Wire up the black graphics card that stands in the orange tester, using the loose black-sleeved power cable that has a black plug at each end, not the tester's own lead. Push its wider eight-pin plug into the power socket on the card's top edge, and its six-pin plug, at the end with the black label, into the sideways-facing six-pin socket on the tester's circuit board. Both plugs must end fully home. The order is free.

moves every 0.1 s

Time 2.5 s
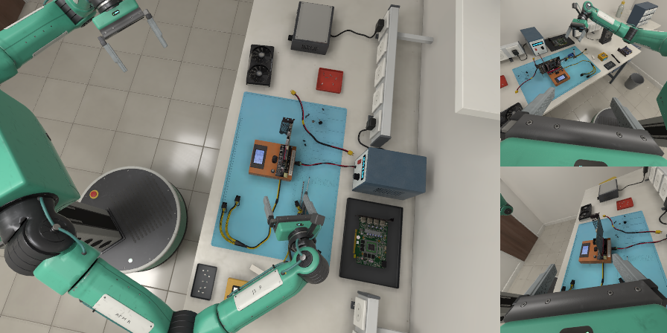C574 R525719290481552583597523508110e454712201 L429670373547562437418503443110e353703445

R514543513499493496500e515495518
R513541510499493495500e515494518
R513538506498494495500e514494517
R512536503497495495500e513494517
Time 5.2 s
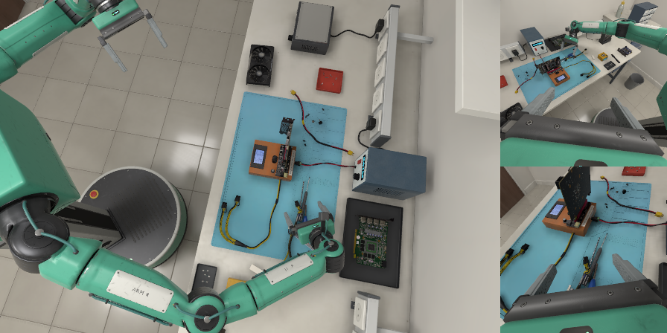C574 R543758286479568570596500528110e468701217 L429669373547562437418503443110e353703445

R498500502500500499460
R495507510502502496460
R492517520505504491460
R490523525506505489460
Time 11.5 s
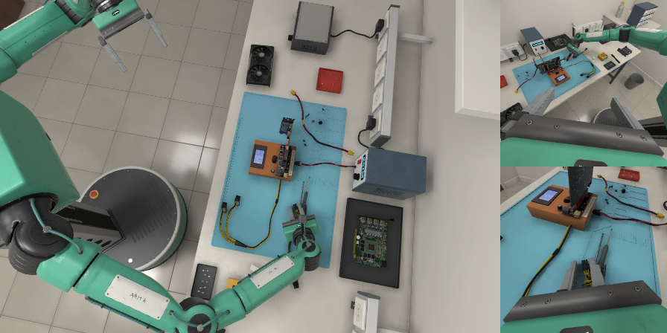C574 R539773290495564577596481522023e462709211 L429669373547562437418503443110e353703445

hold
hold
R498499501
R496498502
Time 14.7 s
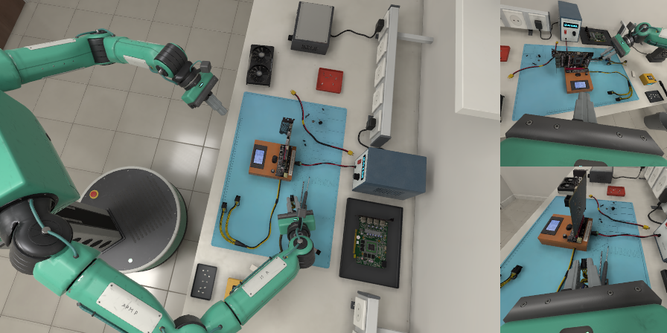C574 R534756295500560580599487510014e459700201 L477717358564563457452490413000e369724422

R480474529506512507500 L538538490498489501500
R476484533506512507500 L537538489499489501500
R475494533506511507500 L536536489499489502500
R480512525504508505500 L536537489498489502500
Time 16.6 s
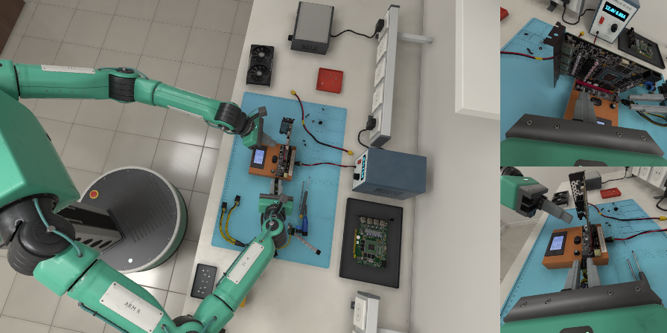C574 R522764312511551585599500488014e457706201 L519759346571567479490481402000e391725387

hold
hold
hold
R500498502498495499500 L498506500
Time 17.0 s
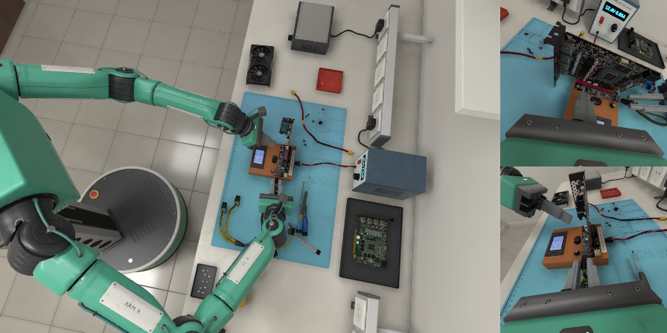C574 R522764312511551585599500488014e457706201 L518759346571567480490481402000e391726387

R501498504497492499500 L498513499
R501498504498493499500 L498515500
R499499502499496499500 L498511500
L497509500
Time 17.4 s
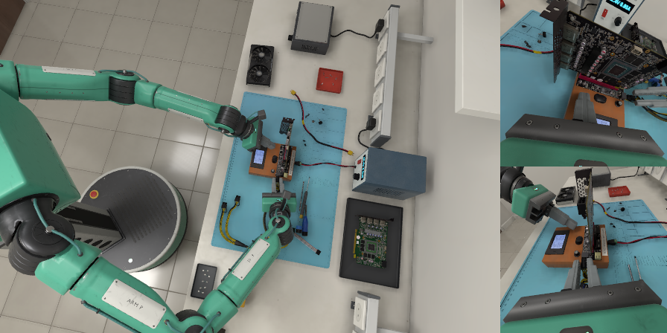C574 R523764313503553584600499497014e459706204 L518764346571567479490480402000e390727386

L498508500
L498505500
hold
hold
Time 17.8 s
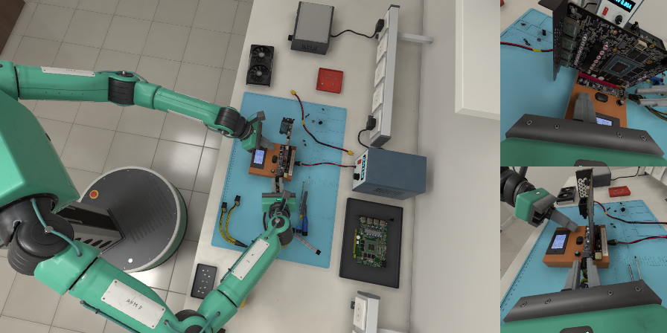C574 R523764313503553584600498497014e459706204 L518766346572566480490481402000e389728385

hold
hold
R500499500
hold
hold
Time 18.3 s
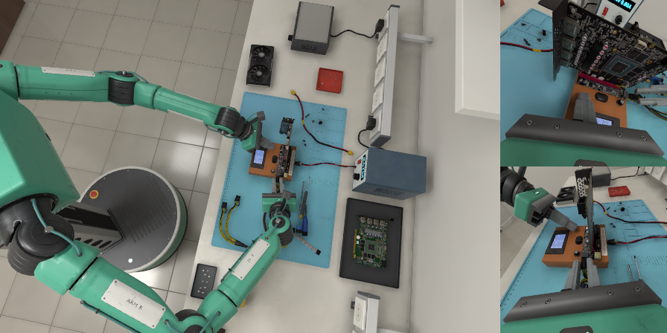C574 R523764313503553584600498497014e459706204 L518766346572566480490481402000e389728385

hold
R499499502500499500500
R499500504
R500500504
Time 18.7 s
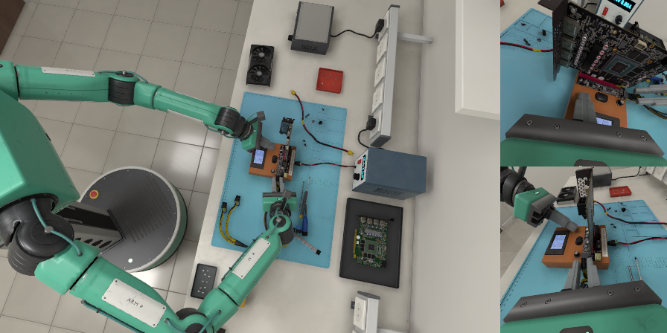C574 R523764314503553584600498498014e459707205 L518766346572566480490481402000e389728385

R500500502
R501500502
R501501502
R501501501
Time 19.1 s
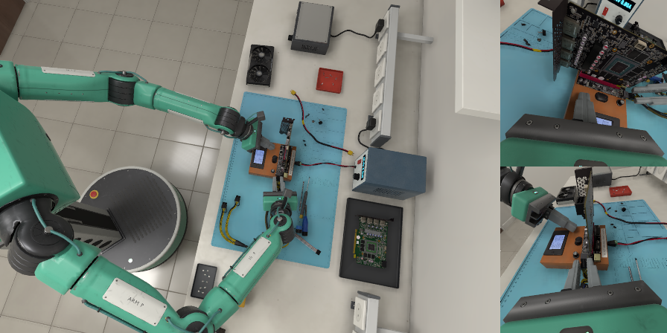C574 R524765314502553585600499498014e460708206 L518766346572566480490481402000e389728385

R501502501500500500500
hold
R502503501499501500500
R502502502496503501500
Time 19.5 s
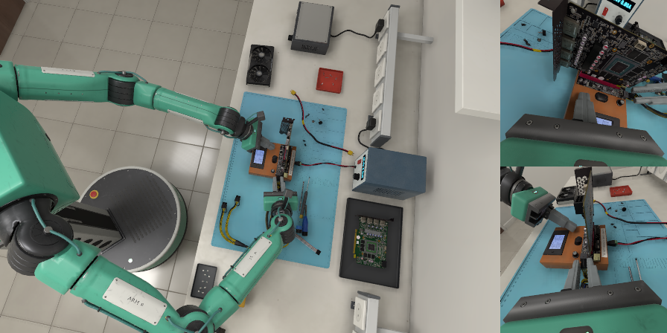C574 R524765314502553585600499499014e460708207 L518766346572566480490481402000e390728385

R501501502493505501500
R500499503491507501500
R500498503492507501500
R499498503495504500500
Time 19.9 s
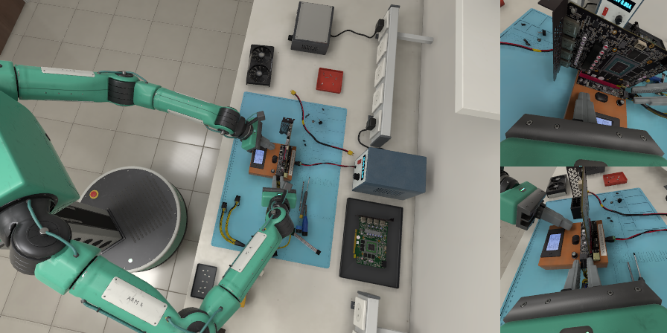C574 R524765315507563577600501490014e462703206 L518766346572566480490481402000e390728385

R499498503
R499498502
hold
hold
R500498504 L499505500
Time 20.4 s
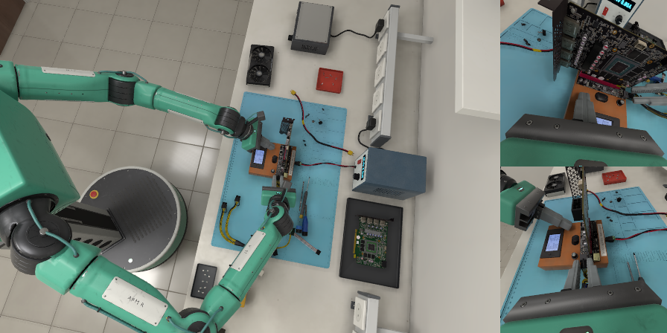C574 R524765315508564577599500490014e462702206 L518766346572566480490481402000e389728385

R500498506e504499506 L498507500
R501498508 L498508499
R501498509
R501498510 L498508498
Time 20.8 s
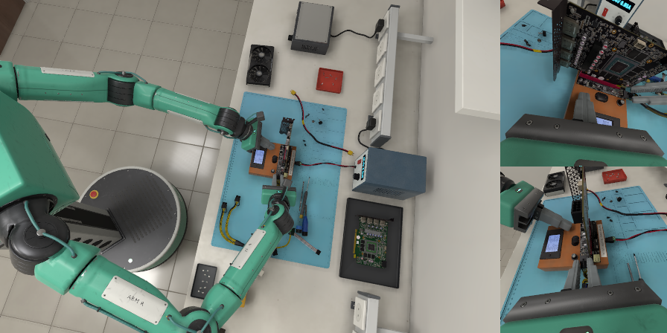C574 R524765316508565576599500490014e463701208 L518766346573566480490481402000e389728385

R502499512
R501499511502500500500
hold
hold
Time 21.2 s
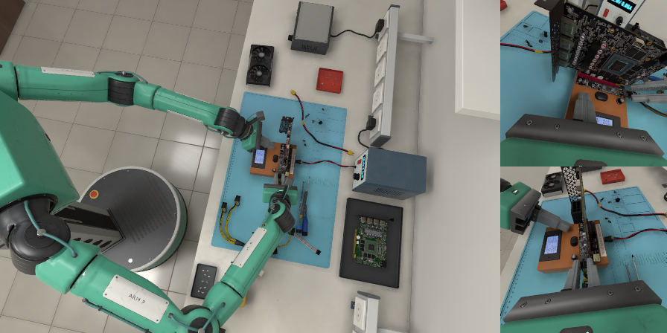C574 R525765317509565576599500489014e464701209 L518766347573566481491482402000e389728385

hold
R497499507503497500500 L497510496
R498499507504495500500 L497512495
R498499508504496501500 L497513494
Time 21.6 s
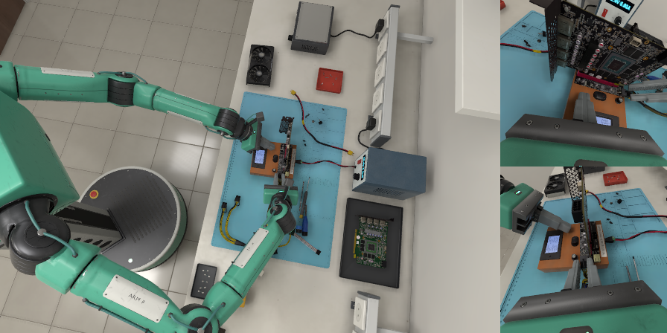C574 R525765317506563577600500492014e463702209 L518766345573565480490482402000e389728385

R498499510
R499499511502499500500
R499499512
L498513504
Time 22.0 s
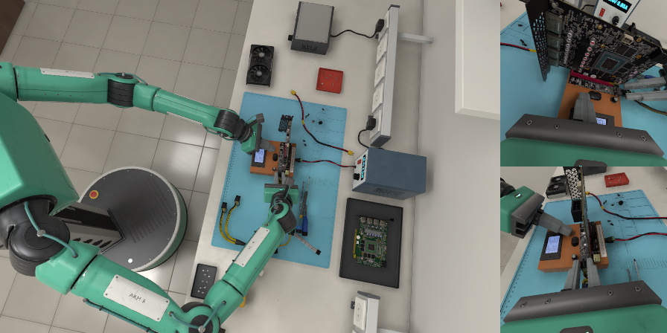C574 R525765320505562578600501493014e464703210 L518766344573565479490481402000e389729384

hold
hold
R499499499 L497513501
R499499498 L497513500
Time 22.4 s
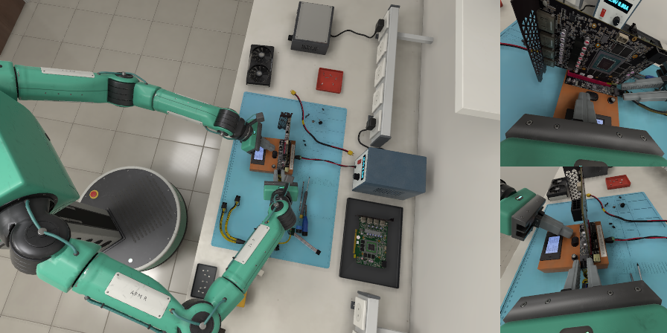C574 R525765321505562579600501493014e464704211 L518766345573565479490481402000e389729385

hold
hold
R500498500 L497512503
L498508503
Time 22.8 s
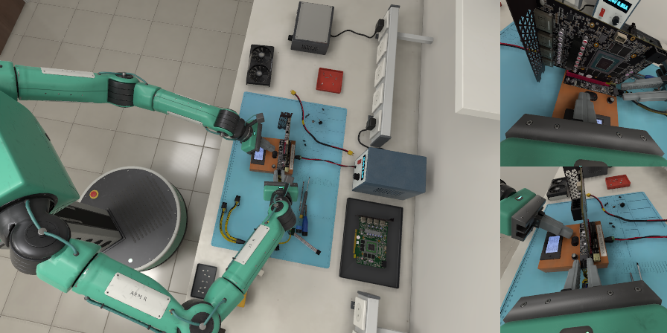C574 R525765320505562579600501493014e464704211 L518766344573565479489481402000e389729384

L498502503
R500499499 L498496505
L499491508
L502489512497499502500
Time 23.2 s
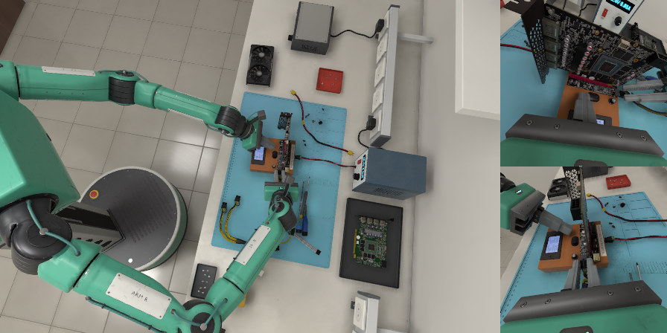C574 R525765320505562579600501493014e464704211 L519764346572567479490480402000e390728386

L505493515493498502500
L508497518492498503500
L508498517493498503500
R499499500 L504497510495498501500
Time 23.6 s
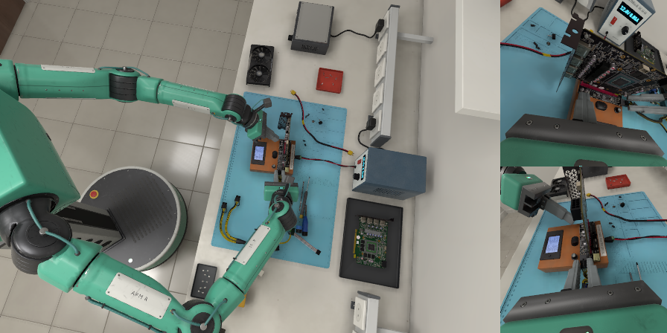C574 R525765320505562579600501493014e464704211 L522763353569567474494469405000e392724386

L500498504498499500500
hold
hold
hold
L498500501500500500528
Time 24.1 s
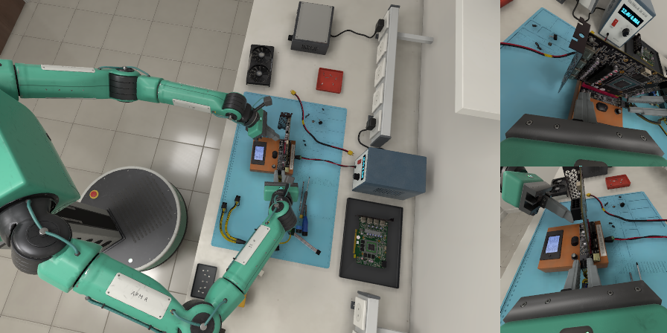C574 R525765320505562579600501493014e464704211 L522763354570567474495469405000e392723386

L498501502
R499498500500501500500 L498505501
R499498501499502500500 L498507500
R499498501499503500500 L498507499
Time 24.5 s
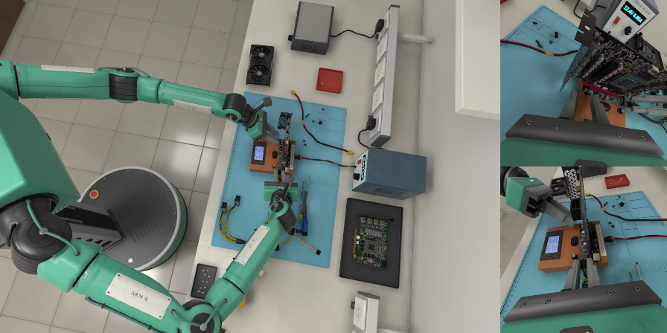C574 R525765320506562578600501492014e464703211 L522765354570567474495468405028e392724386

R499498501499503500500 L498504499
R499498501499503500500 L497503497
L497502496
L498504497
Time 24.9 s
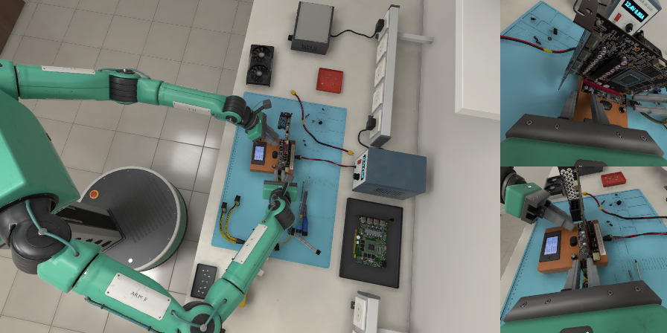C574 R525765320508563577599501488014e464702210 L522767353570567474495468405028e392725385

R498499501 L498505499501500500500
L498505500
hold
hold
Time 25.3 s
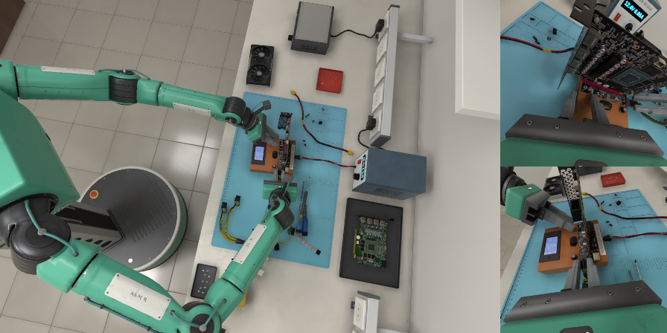C574 R525765320509563577599501488014e464702210 L522768353570566474494469405028e392725385

hold
R499499504 L498506499
R499499506 L498506498
R499499508 L497506497
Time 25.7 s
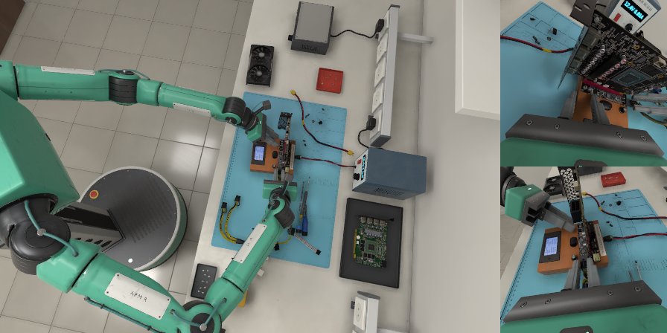C574 R525765321509564577599501488014e465702211 L522768353570566474495469405029e392725384

R499499509 L497506496
R499499510501501500500 L497506495
R499499512 L497507494
hold
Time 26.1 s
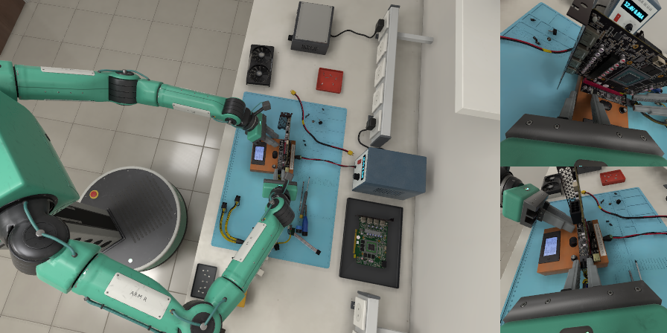C574 R525765321509565575599501487014e465702211 L522768353571566475495470405029e392725384

hold
L497507494
hold
hold
R499499513504499499500 L497507493
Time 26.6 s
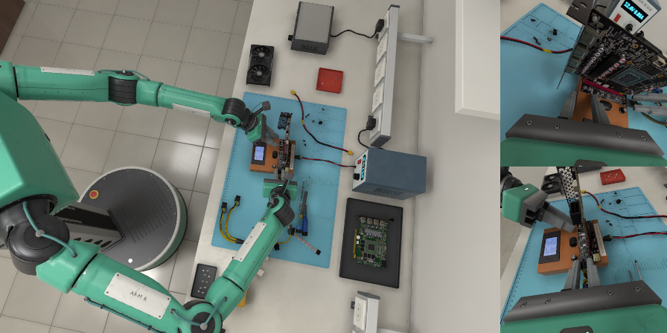C574 R525765321509565575599501487014e465701212 L522768353571566475495470405029e392725384

R499499514505499499500
R499499515506499499500 L497507492
R499499515506499499500
R499500515 L497507491
